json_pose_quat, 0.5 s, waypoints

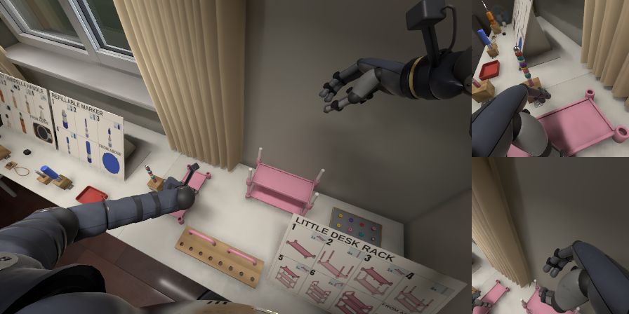R 502 -113 567, 0 59 -81, 100 0 0, 24, tips 15 27 124, 24 66 125, 6 66 125, -10 40 66, -21 39 59. L 501 299 74, 42 -11 -90, -26 -97 0, 96, tips 15 12 123, 24 -106 124, 7 -106 125, -10 -40 66, -21 -39 60. Base. Camera 123 13 846, 59 10 -80, 18 -98 0
{"right": {"position": [0.502, -0.113, 0.567], "rotation": [0.220, -0.674, -0.670, -0.220], "gripper": 0.024, "thumb": [0.015, 0.027, 0.124], "index": [0.024, 0.066, 0.125], "middle": [0.006, 0.066, 0.125], "ring": [-0.010, 0.040, 0.066], "little": [-0.021, 0.039, 0.059]}, "left": {"position": [0.501, 0.299, 0.074], "rotation": [0.030, 0.966, -0.127, 0.222], "gripper": 0.096, "thumb": [0.015, 0.012, 0.123], "index": [0.024, -0.106, 0.124], "middle": [0.007, -0.106, 0.125], "ring": [-0.010, -0.040, 0.066], "little": [-0.021, -0.039, 0.060]}, "base": [0.000, 0.000, 0.000]}

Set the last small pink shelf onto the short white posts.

{"right": {"position": [0.501, -0.113, 0.567]}, "left": {"position": [0.500, 0.300, 0.025], "rotation": [0.028, 0.967, -0.124, 0.222], "thumb": [0.015, 0.013, 0.123], "index": [0.023, -0.106, 0.124], "ring": [-0.010, -0.040, 0.065]}}
